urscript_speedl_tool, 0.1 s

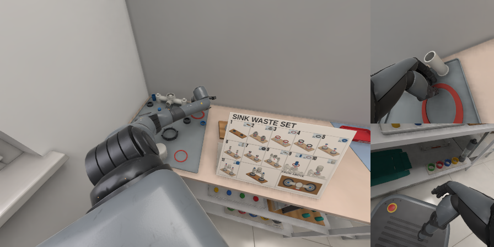R 152 982 -52, -52 85 8, 78 43 46, 96, tips 17 -13 122, 29 106 123, 6 107 125, -18 107 121. L 90 578 716, 1 100 1, 15 0 -99, 12, tips 16 -32 124, 25 -61 125, 6 -61 124, -13 -40 67. Base. Head 54 46. Camera 1419, 0 72 70, 100 0 0

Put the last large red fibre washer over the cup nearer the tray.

speedl(in_tool([0.000, 0.000, 0.000, 0.00, 0.00, 0.00]), a=5) # right
rq_move(0) # right
set_thumb([0.000, 0.000, 0.000]) # right
set_index([0.000, 0.000, 0.000]) # right
set_middle([0.000, 0.000, 0.000]) # right
set_ring([0.000, 0.000, 0.000]) # right
speedl(in_tool([-0.001, -0.001, 0.013, 0.00, 0.00, 0.00]), a=5) # left
rq_move(223) # left
set_thumb([0.000, 0.000, 0.000]) # left
set_index([0.000, 0.000, 0.000]) # left
set_middle([0.000, 0.000, 0.000]) # left
set_ring([0.000, 0.000, 0.000]) # left
set_base([0.000, 0.000, 0.00])
set_head([0.00, 0.00])
